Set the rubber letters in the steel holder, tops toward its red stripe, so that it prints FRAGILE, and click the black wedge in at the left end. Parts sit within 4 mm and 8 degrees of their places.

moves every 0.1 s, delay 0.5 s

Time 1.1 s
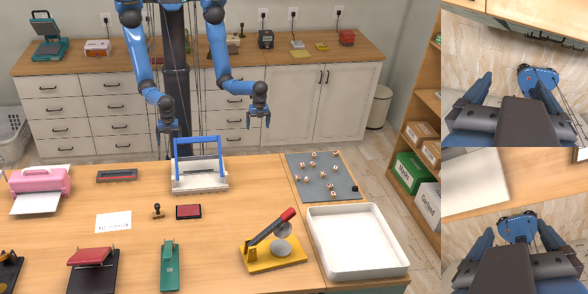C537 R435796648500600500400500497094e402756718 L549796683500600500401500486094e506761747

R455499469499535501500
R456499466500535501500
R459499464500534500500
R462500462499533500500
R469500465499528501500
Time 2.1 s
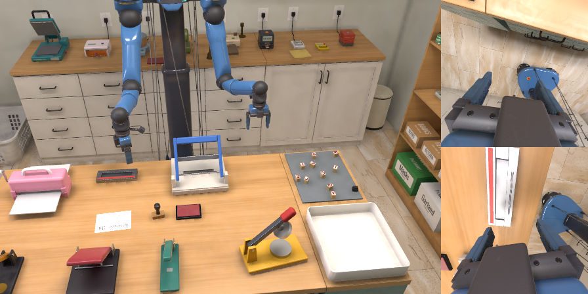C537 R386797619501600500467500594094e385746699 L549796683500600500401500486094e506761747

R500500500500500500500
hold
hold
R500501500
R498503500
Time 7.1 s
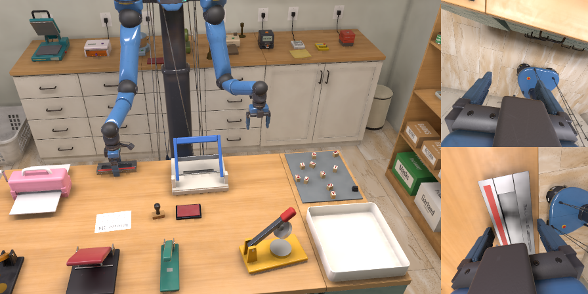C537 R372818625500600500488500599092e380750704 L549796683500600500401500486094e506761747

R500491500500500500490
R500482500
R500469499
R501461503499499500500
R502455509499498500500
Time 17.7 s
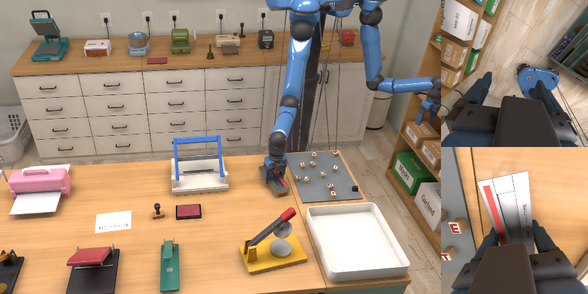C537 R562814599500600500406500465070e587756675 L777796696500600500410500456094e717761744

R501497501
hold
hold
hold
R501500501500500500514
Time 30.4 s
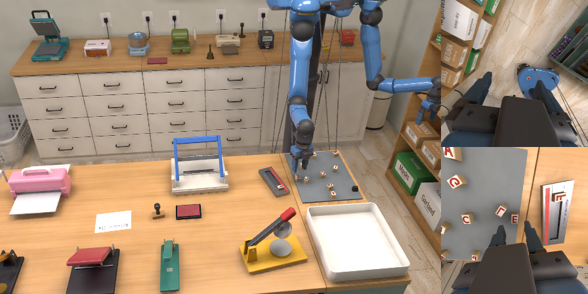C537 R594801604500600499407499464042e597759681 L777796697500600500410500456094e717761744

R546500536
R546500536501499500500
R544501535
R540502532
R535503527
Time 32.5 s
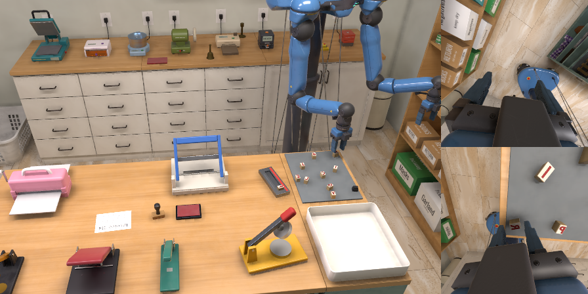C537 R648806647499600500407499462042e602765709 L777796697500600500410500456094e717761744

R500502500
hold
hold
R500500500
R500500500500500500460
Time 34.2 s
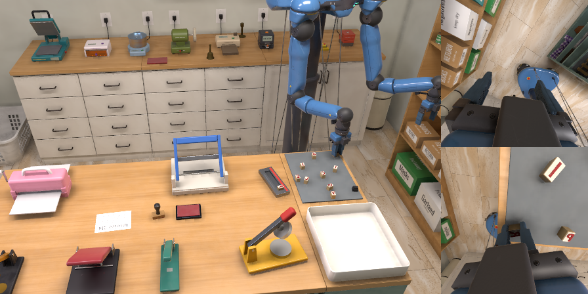C537 R648813647500600500408500461025e601765710 L777796697500600500410500456094e717761744

R481483486500521500500
R473489480500530500500
R465494476500538500500
R460498473500543500500
R459500471500546501500
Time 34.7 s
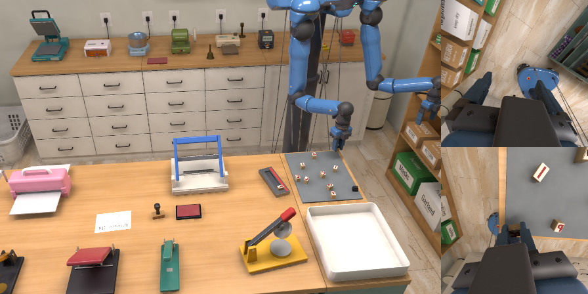C537 R646804646501600500406500467025e602765710 L777796697500600500410500456094e717761744

R459500470500547501500
R459500470500546501500
R458500470500546501500
R458500471500546500500
R459500471499546500500
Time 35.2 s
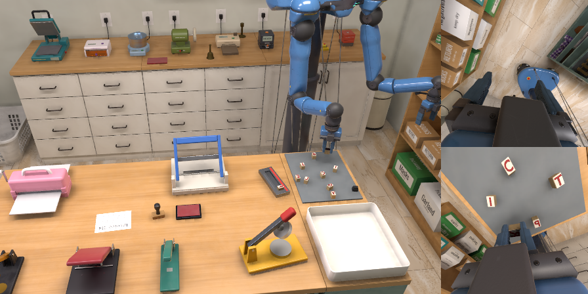C537 R629799634501600500405501533025e602765706 L777796697500600500410500456094e717761744

R459500471499546501500
R458499470500547501500
R458499470500546500500
R459500470499546500500
R459500471499546501500
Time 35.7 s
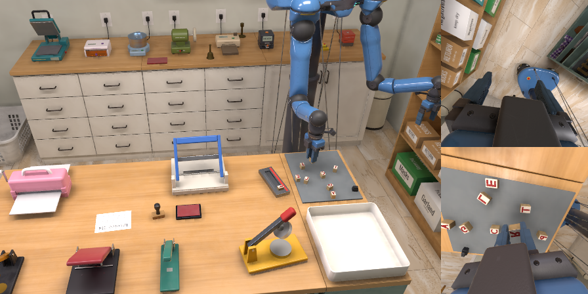C537 R606799618501600500465500594025e601763695 L777796697500600500410500456094e717761744

R460499472500545501500
R464499474500540500500
R470500478499534500500
R479501484499525501500
R487502490500516501500
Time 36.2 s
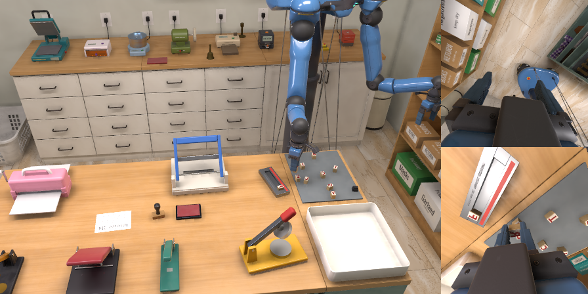C537 R584799601501600500550500586025e595759680 L777796697500600500410500456094e717761744

R494504495500508500500
R498506499
R499508501
R500508500
R500506500
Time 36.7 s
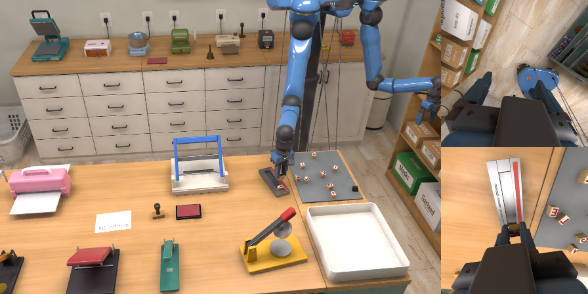C537 R567800590500600500592500540025e587752667 L777796697500600500410500456094e717761744

R500504500
hold
hold
hold
hold
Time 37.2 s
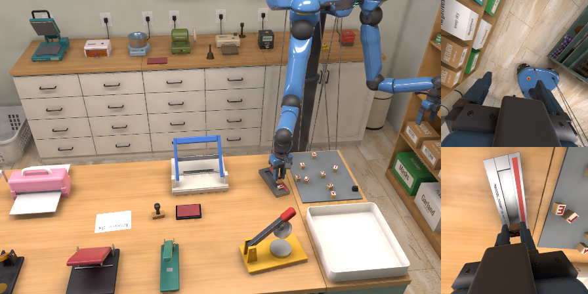C537 R566804589500600500593500535025e586751666 L777796697500600500410500456094e717761744

R500504500
R499508500
R499510500
R499509500
R500508500
R500507500
R500506500
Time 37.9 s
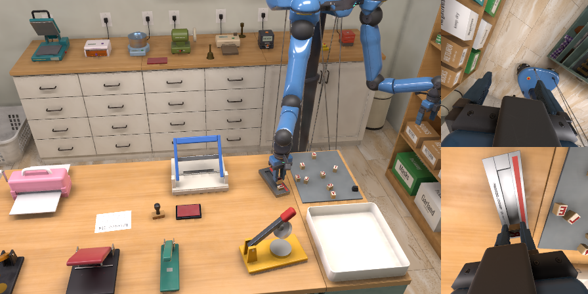C537 R566805589500600500593500536025e586751666 L777796697500600500410500456094e717761744

R500506500
R501504498
R501502497
R501501498
R501500498
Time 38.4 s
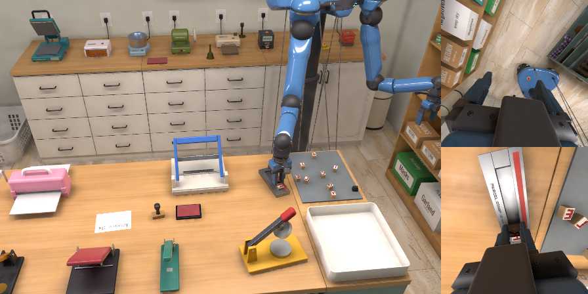C537 R566810589500600500593500536025e586751666 L777796697500600500410500456094e717761744

hold
hold
R501500498499500500517
hold
hold
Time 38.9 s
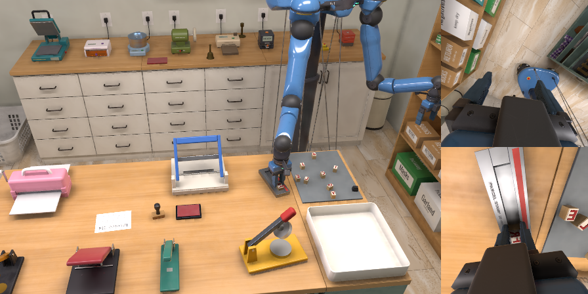C537 R566812589500600501593500535025e586750666 L777796697500600500410500456094e717761744

hold
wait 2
R500498501
R499495501
R500490501
R500485500
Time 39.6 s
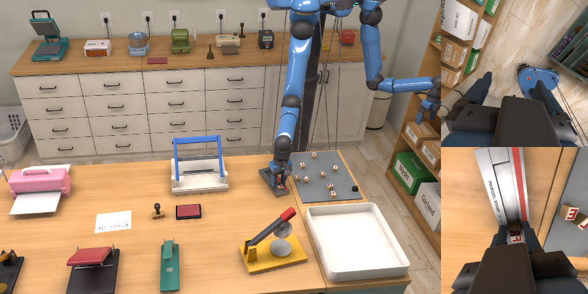C537 R566812588500600500593500536042e586750665 L777796697500600500410500456094e717761744

R504483499500498500500
R510482497500494500500
R521485495500488500500
R532488492500482500500
R543493489501476500500
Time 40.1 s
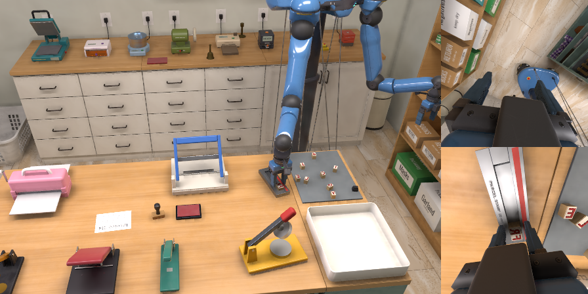C537 R566810588500600500593500536042e586750666 L777796697500600500410500456094e717761744

R551497487501471500500
R555499486500469500500
R556500486500468500500
R556500486500468500500
R556499486500468499500
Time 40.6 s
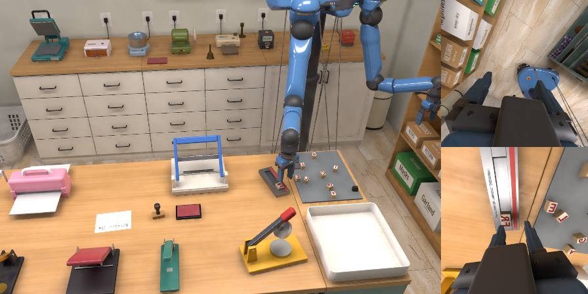C537 R575801586500600499586500551042e590750665 L777796697500600500410500456094e717761744

R553500487499470499500
R547501489499474500500
R536503491500480500500
R524506494500486499500
R513508497500492499500
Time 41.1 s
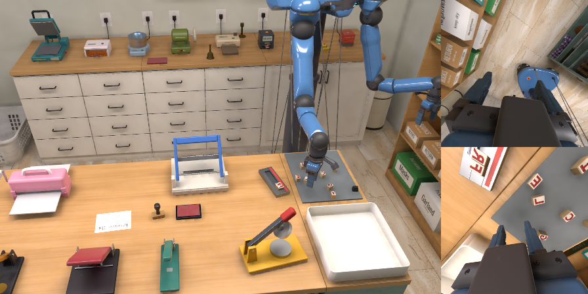C537 R604801578499600500543500590042e601746658 L777796697500600500410500456094e717761744

R505508499
R501507499
R499506500
hold
R500501501
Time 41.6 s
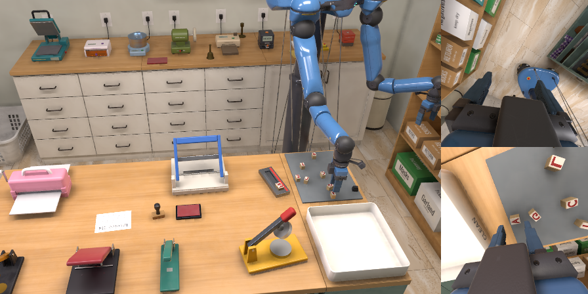C537 R627803573500600500500500600042e611739651 L777796697500600500410500456094e717761744

R500500501
hold
hold
hold
R499505501
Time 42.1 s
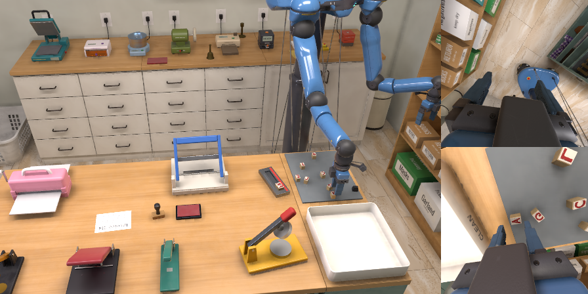C537 R628806572500600500498500600042e612738650 L777796697500600500410500456094e717761744

R499510502
R499514502
R499514501
R499510501
R500506500
hold
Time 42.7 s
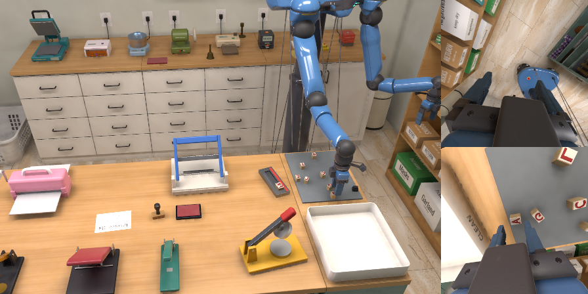C537 R628807572500600500498500600042e612738650 L777796697500600500410500456094e717761744

hold
hold
hold
R500500501500500500460
R500500501500500500460
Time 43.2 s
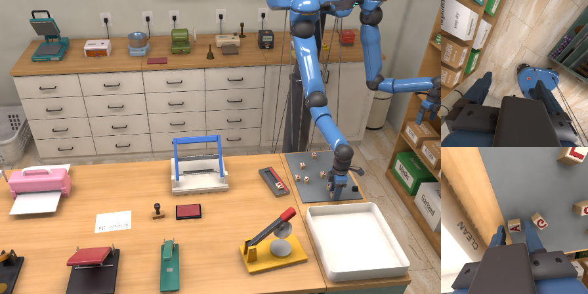C537 R628813573500600500498500600042e612737649 L777796697500600500410500456094e717761744

R500499500500500500460
hold
R499500500500500500472
hold
R500499500
R500496501
R500491501
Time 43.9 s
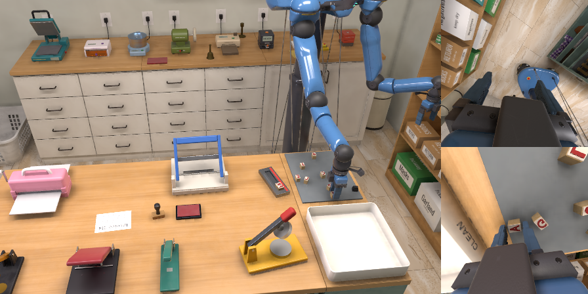C537 R628813573500600500498500600028e612737649 L777796697500600500410500456094e717761744

R500485500
R499480501500499500500
R494478502500495500500
R487479504500489500500
R477484508500481500500
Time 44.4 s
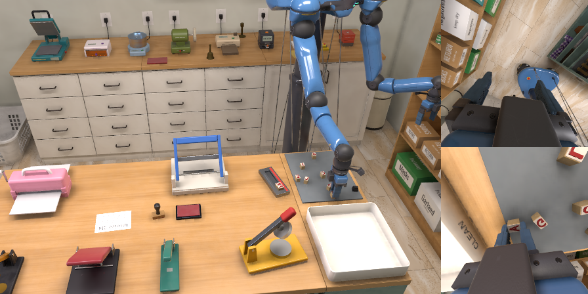C537 R628812573500600500498500600025e612738650 L777796697500600500410500456094e717761744

R467489511500473501500
R459495513501466501500
R454498514501461501500
R452500515500459500500
R451500516500458500500
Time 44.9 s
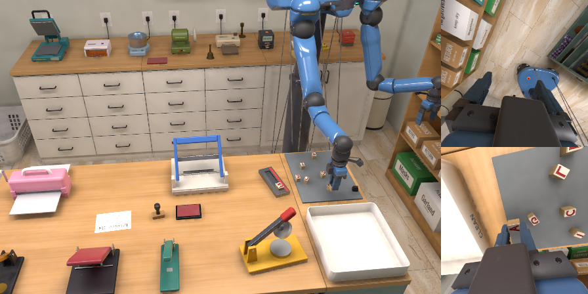C537 R624801574500600499485501599025e610741653 L777796697500600500410500456094e717761744

R451500516501458501500
R452500516501458501500
R452500515500458501500
R453500515500459501500
R458500514500463501500
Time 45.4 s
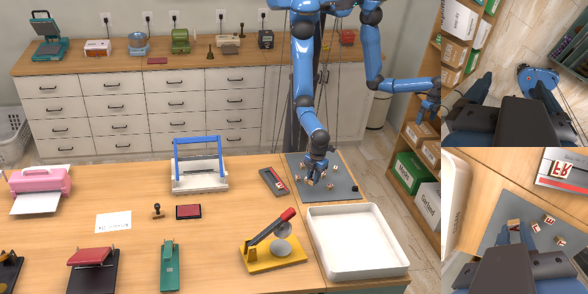C537 R600799582501600499426501567025e600748661 L777796697500600500410500456094e717761744

R464500512500468501500
R474501508500477501500
R484502505500486500500
R492505503500493500500
R497507501
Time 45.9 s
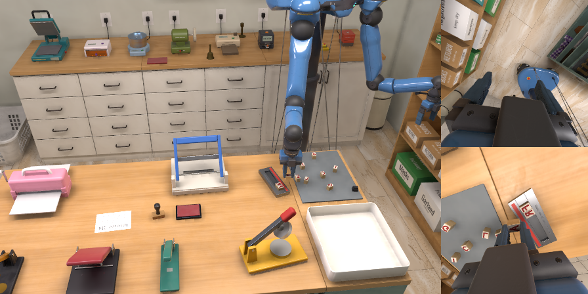C537 R574799590500600500400500495025e591752668 L777796697500600500410500456094e717761744

R500508500
R500508500
R500506500
R500504500
hold
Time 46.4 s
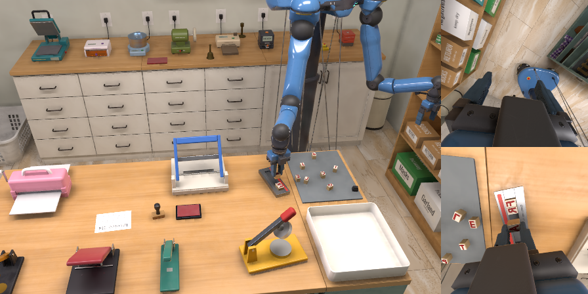C537 R564801594500600500406500465025e586753670 L777796697500600500410500456094e717761744

hold
hold
R501504501
R501508501
R501509500
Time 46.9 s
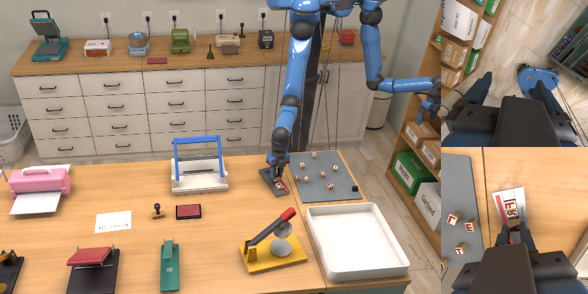C537 R564805594500600500406500465025e586753670 L777796697500600500410500456094e717761744

R501509500
R500509500
R500507500
R500506500
R500506500
R501504498
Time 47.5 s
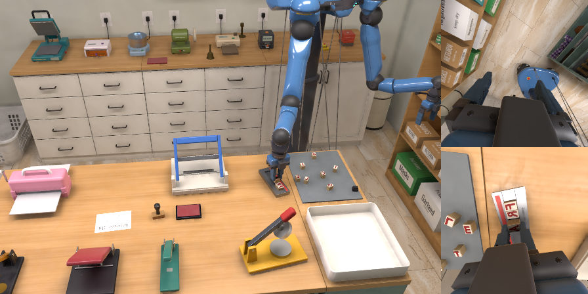C537 R564807594500600500406500465025e587753671 L777796697500600500410500456094e717761744

R502502497
hold
R501500499500499500500
hold
R501500499500500500500
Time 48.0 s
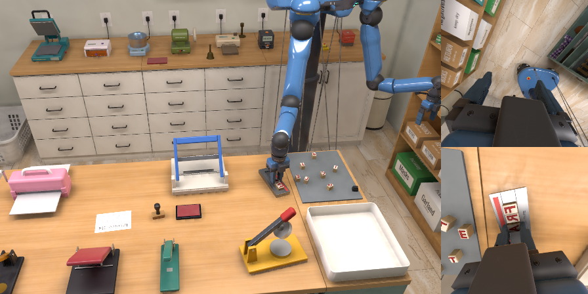C537 R564812594500600500406500465025e587753671 L777796697500600500410500456094e717761744

hold
R501500499500500500517
hold
hold
hold
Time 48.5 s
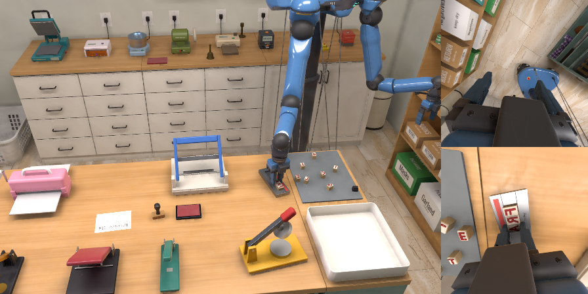C537 R565812593500600500406500465025e587753670 L777796697500600500410500456094e717761744

hold
hold
hold
R499496500
R499492500
R500487500
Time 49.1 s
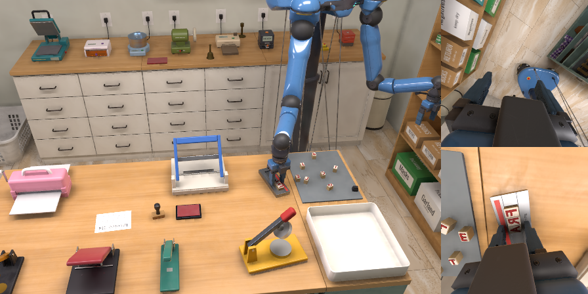C537 R565812593500600500407500464042e587753670 L777796697500600500410500456094e717761744

R502484501
R507483500500499500500
R514483499500498500500
R525486498500497500500
R536491497500496500500
R546496496500495500500
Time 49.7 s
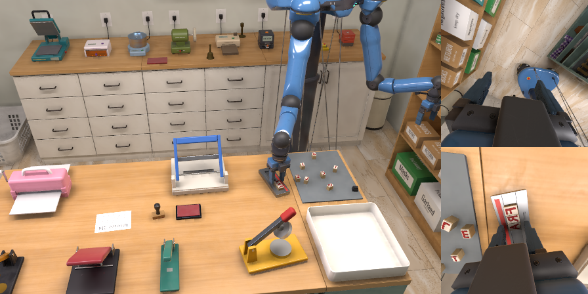C537 R565809593500600500406500465042e587753670 L777796697500600500410500456094e717761744

R552499495500494499500
R555500495500494499500
R555500495500493500500
R554500495500493500500
R553500495500494499500
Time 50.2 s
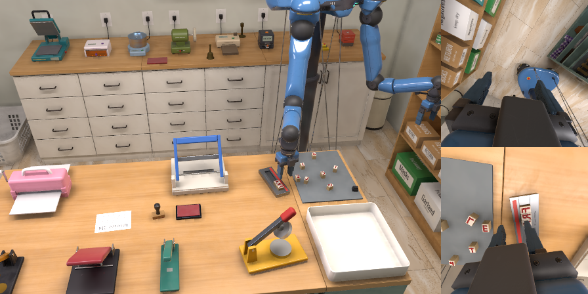C537 R575801592500600500408499460042e591753670 L777796697500600500410500456094e717761744

R548500495500495499500
R541502496500495500500
R529505498500496500500
R518507498500498499500
R509508499500499499500
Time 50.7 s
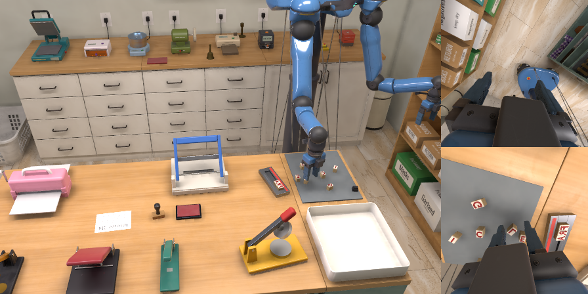C537 R605801589499600500414499449042e601753668 L777796697500600500410500456094e717761744

R503508500
R500506500
R499504500
hold
hold
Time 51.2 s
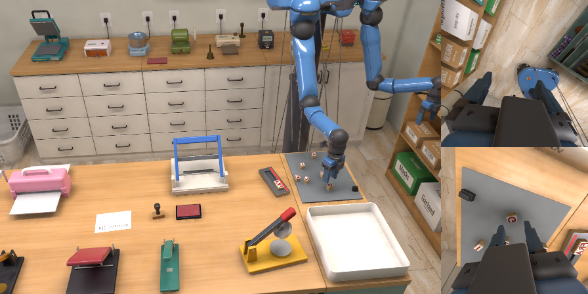C537 R624803587500600500418500443042e609750665 L777796697500600500410500456094e717761744

hold
R500505502
R499510503
R499514503
R499514501
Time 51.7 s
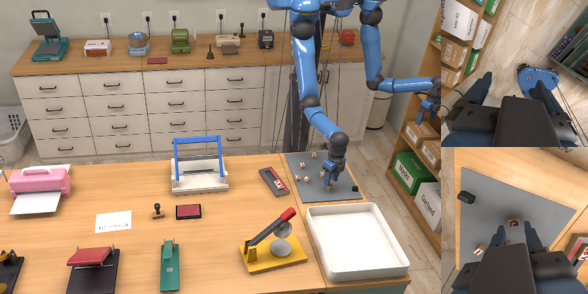C537 R625806587500600500418500443042e609750665 L777796697500600500410500456094e717761744

R500510501
R500505500
R500502500
hold
hold
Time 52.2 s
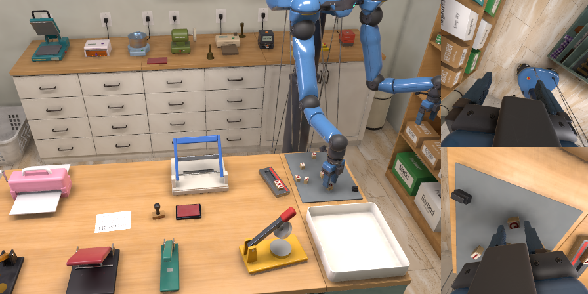C537 R625811588500600500418500443042e609751666 L777796697500600500410500456094e717761744

R500500500500500500460
R500500500500500500460
R500499500500500500460
hold
R500500500500500500474
hold
R500497501
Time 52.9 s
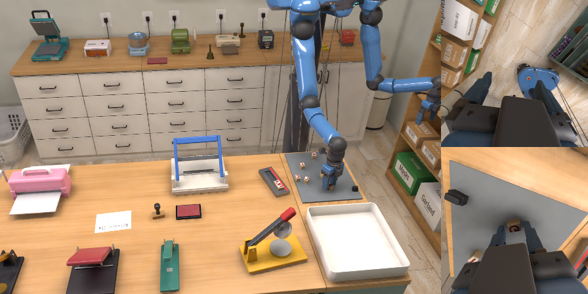C537 R625813588500600500418500443042e609751666 L777796697500600500410500456094e717761744

R500493501
R500488500
R499483500
R495479501
R490478502500501500500
R480481504500503500500
